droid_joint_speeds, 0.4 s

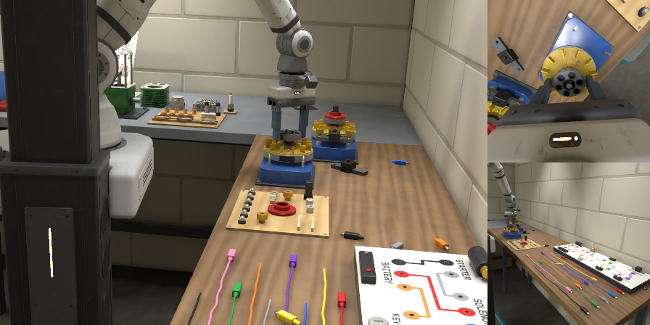R joints 58 36 107 0 37 92, 338 -439 99, 0 0 -100, -50 87 0, 66. Torso joints 548. Base. Camera -1195 -299 473, 96 -2 -28, -1 -100 4

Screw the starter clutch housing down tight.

[0.00, 0.00, 0.00, 0.01, 0.00, -2.10, 0.40, 0.000, 0.000, 0.000, 0.000]
